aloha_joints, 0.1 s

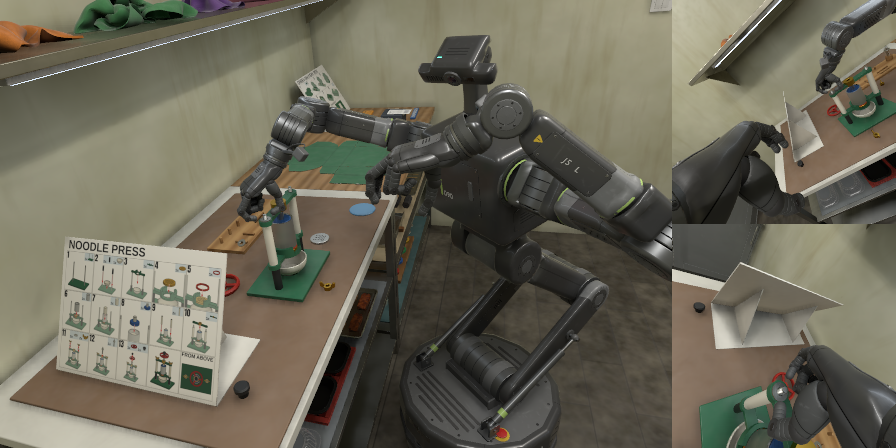R joints 120 40 -92 99 75 -80 61, 572 -156 227, 0 0 -100, 100 -1 0, 20, tips 17 22 106, 17 72 108, 6 43 74, -10 41 65, -21 39 59. L joints 127 69 -72 108 111 -74 7, 440 236 384, 22 -20 -95, -71 64 -30, 66, tips 15 -6 124, 24 -87 125, 7 -88 125, -10 -41 66, -21 -39 60. Torso joints 188. Base. Camera 830 823 736, -36 -80 -48, -88 46 -10
[2.222, 1.206, -1.253, 1.892, 1.939, -1.284, 0.128, 0.69, 0.015, -0.006, 0.124, 0.024, -0.087, 0.125, 0.007, -0.088, 0.125, -0.010, -0.041, 0.066, -0.021, -0.039, 0.060, 2.088, 0.702, -1.605, 1.733, 1.316, -1.399, 1.065, 0.21, 0.017, 0.022, 0.106, 0.017, 0.072, 0.108, 0.006, 0.043, 0.074, -0.010, 0.041, 0.065, -0.021, 0.039, 0.059, 0.188, 0.000, 0.000, 0.000]

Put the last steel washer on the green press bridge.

[2.225, 1.205, -1.252, 1.891, 1.940, -1.287, 0.129, 0.69, 0.015, -0.006, 0.124, 0.024, -0.087, 0.125, 0.007, -0.088, 0.125, -0.010, -0.041, 0.066, -0.021, -0.039, 0.060, 2.131, 0.713, -1.621, 1.681, 1.331, -1.440, 1.027, 0.21, 0.017, 0.022, 0.106, 0.017, 0.072, 0.107, 0.006, 0.043, 0.074, -0.010, 0.041, 0.066, -0.021, 0.039, 0.059, 0.187, 0.000, 0.000, 0.000]
